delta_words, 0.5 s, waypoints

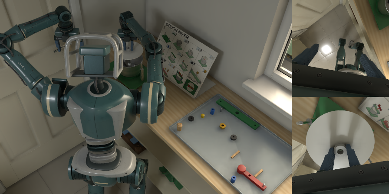R -110 1189 1526, 1 100 -1, 100 -1 -9, 31. L -388 1026 1307, 0 100 0, 100 0 -10, 110. Base. Camera 2203, -1 73 69, 100 1 0

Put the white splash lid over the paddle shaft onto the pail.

R down 12 close 31 L right 0
